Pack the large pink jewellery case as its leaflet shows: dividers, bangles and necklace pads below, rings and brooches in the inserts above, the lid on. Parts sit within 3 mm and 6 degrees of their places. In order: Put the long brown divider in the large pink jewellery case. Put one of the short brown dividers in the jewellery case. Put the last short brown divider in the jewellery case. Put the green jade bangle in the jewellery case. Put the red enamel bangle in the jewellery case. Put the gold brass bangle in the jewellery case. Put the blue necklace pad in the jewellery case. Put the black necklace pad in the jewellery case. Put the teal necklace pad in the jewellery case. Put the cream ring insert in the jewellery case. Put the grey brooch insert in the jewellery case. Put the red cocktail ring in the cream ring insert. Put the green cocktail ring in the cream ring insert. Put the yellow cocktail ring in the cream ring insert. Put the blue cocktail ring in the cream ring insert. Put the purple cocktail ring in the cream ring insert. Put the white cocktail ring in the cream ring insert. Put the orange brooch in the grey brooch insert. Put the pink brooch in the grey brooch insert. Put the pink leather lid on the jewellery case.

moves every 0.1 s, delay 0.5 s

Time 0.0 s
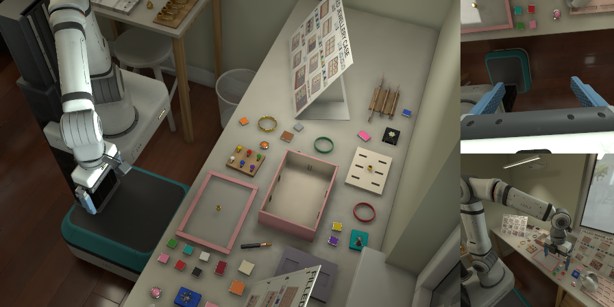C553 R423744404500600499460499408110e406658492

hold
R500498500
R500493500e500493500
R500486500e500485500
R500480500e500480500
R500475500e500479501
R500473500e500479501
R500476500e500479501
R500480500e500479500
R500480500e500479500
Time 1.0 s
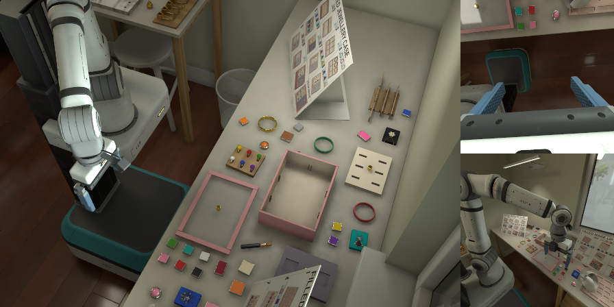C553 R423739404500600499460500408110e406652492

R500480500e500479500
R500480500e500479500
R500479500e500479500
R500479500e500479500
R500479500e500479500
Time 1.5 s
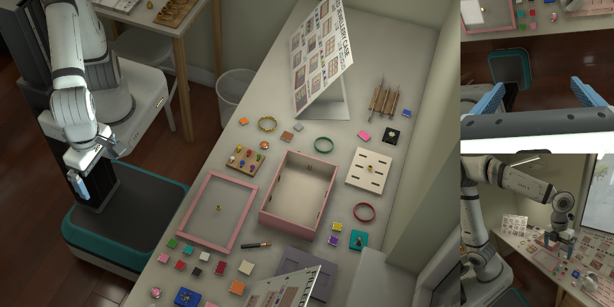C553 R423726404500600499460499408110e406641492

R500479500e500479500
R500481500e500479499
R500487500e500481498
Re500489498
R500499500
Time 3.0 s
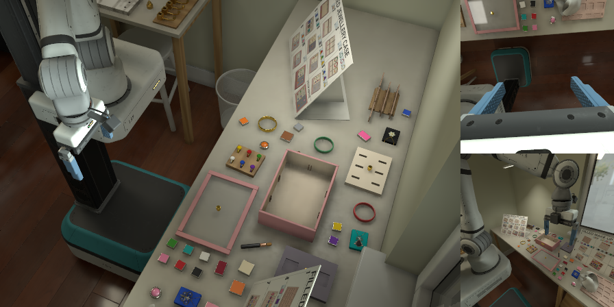C553 R427709406500600499464499407110e406622493

R516500512500494500500
R507500506
hold
hold
hold
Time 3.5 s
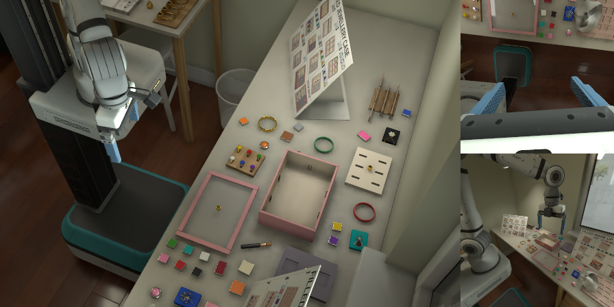C553 R443709418500600499481499402110e406622499

hold
B500500501
B496500507
B488500519
R499499501 B480499536
B472499553
R501500501 B466499568
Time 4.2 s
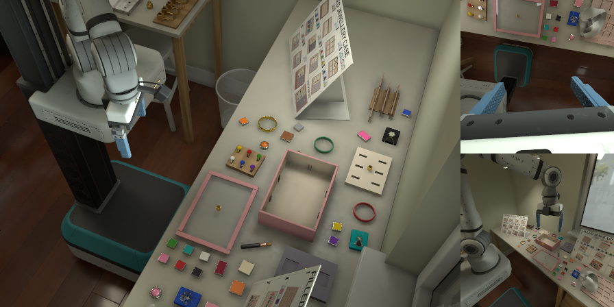C553 R444709419500600500483500401110e406622500

R501500501 B460498583
B456498595
B454497604
R501500501 B453496612
B454495616
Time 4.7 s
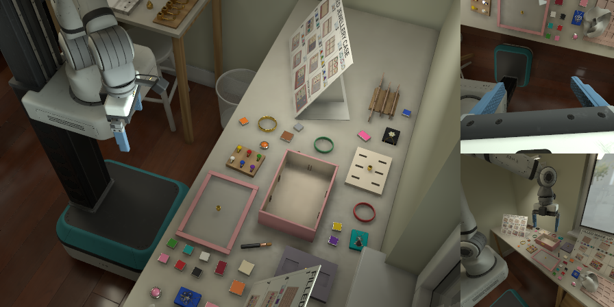C553 R442709428500600500493500400110e396622505

B457494613
B460493605
B465491590
R499500498 B473491571
R501500499 B482491552
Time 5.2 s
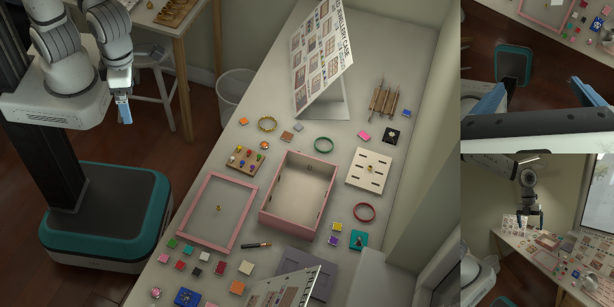C553 R438709449500600500514500401110e375622514

R503501502 B487487520
B496486499
R500500496501500500500 B503486496
B509486499
B516487504
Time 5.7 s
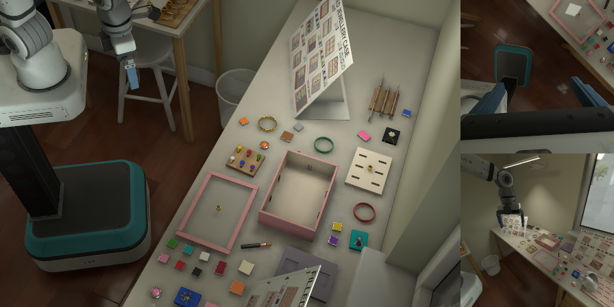C553 R436709477500600500542500409110e359622522

B522488510
R502501501 B527488514
B533489517
B538490518
B542491518
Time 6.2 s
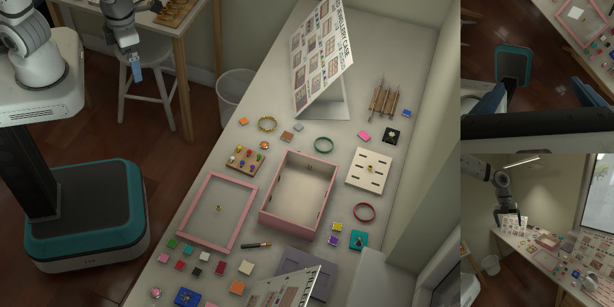C553 R437709475500600500541500409110e362622521

B545491518
B548492519
B551493519
B553493519
B553494519
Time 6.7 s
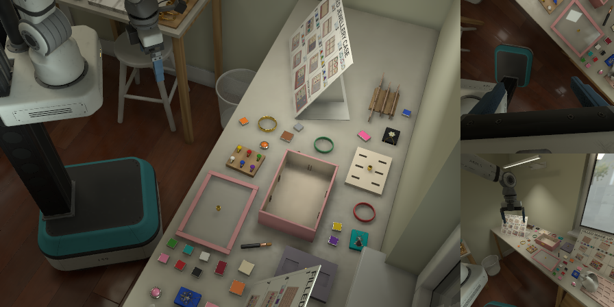C553 R454709477500600500540500408110e381622524

B553495519
B553496519
B552496519
B549497519
B546498519
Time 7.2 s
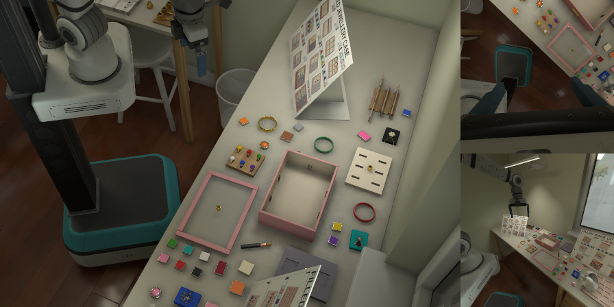C553 R481709481500600500540500408110e408622529

B542498519
B538499519
B533499519
B528500519
B522500519
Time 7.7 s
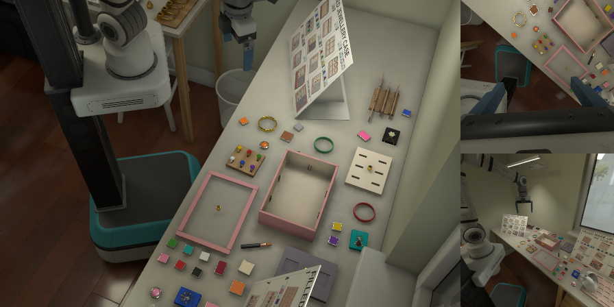C553 R510709486500600500540500408110e435622533

B516500519
B510500518
B504501514
B503501503
B506501487
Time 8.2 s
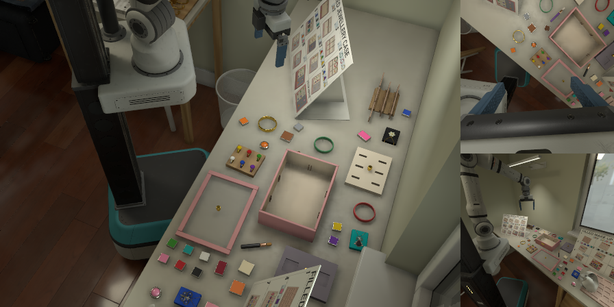C553 R526709489500600500540500408110e451622536

B509501469
R501501499 B512501450
B515501432
R499500499 B519499417
B520500407
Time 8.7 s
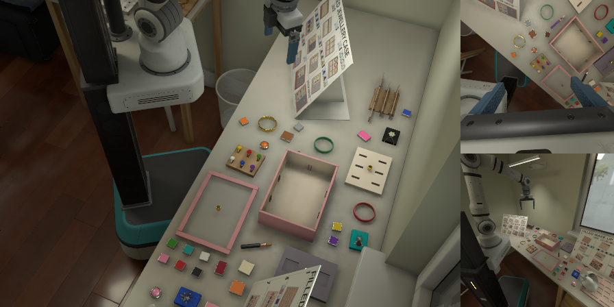C553 R531709491500600500541500409110e455622536

R500500499 B520501403
B521498397
R500500499500501500500 B522496397
B519498402
B515499408
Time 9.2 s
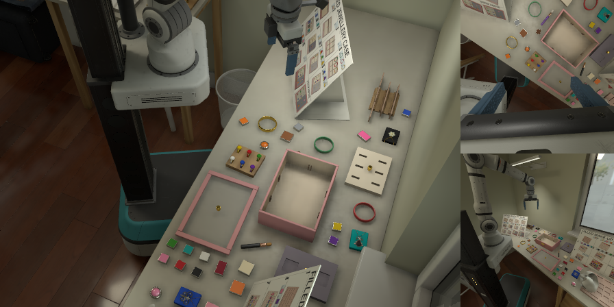C553 R530710474500600500524500403110e463622533

B517493430
B515492451
R503503497 B509496469
R498496508499499500500 B504495480
hold
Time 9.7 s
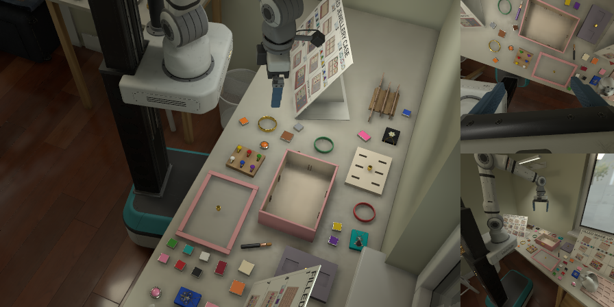C553 R518710453500600500496500400110e471622527

R501502496
hold
hold
R499499500
hold
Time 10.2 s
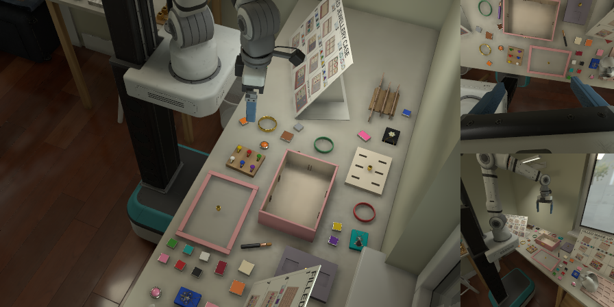C553 R512709443500600500484500401110e474622523

hold
R506505501500499500460 B500500500
R513512501500497500460
R525523502500493500460
R536531504500491500460
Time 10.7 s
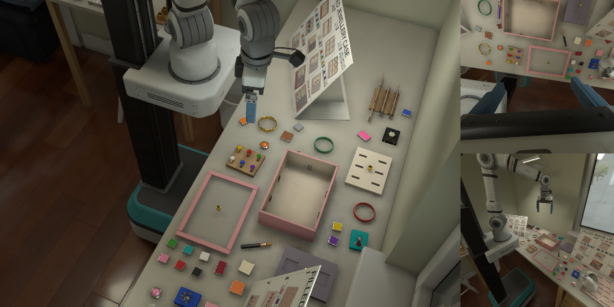C553 R512709443500600500484500401110e474622523

R542537504500489500460
R545540504500489500460
R546540505500489499460
R546540505500488499461
R546540505500488499500
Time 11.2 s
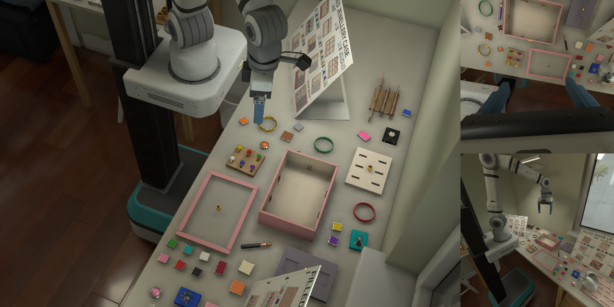C553 R522718444499600500492500400079e478622518

R547541505500488499500
R547541506500488499500
R547540508500488499500
R546539511500488499500
R546538514500489499500
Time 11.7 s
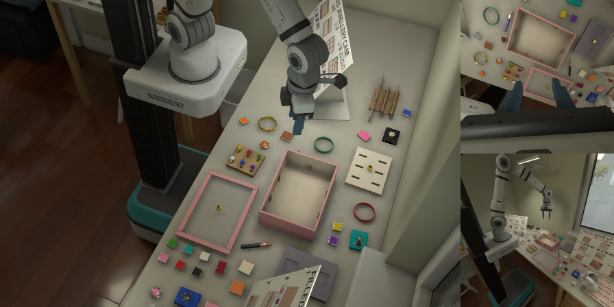C553 R547740447499600500514500401034e495628504

R545537518500489499500
R545536522500488499500
R544535526500488499500
R543533530500488499500
R541531534500488499500
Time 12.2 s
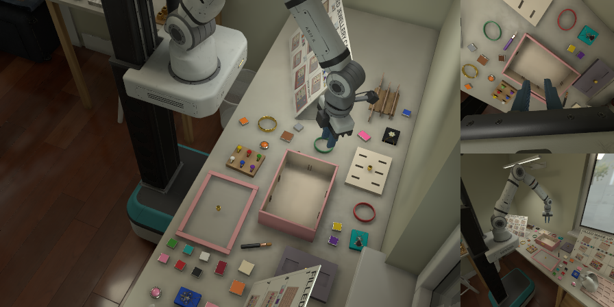C553 R571761452499600500535501406022e517641495

R539528538500489499500
R536526542500489499500
R534523545500488500500
R531520549500488500500
R529518551500488499500
